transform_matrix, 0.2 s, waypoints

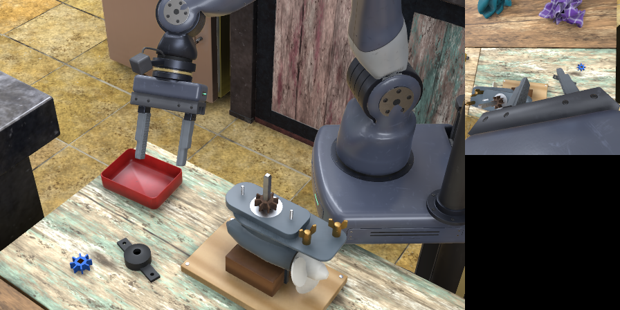R 456 206 1070, 16 58 -80, 96 -29 -2, 59. Camera 351 1047 1790, -1 -76 -65, -100 1 0
matrix: 0.243 0.957 0.158 0.456 0.759 -0.289 0.584 0.206 0.604 -0.022 -0.797 1.070; gripper: 0.059

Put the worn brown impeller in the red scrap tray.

matrix: 0.119 0.991 0.060 0.406 0.775 -0.131 0.619 0.216 0.621 -0.027 -0.783 1.088
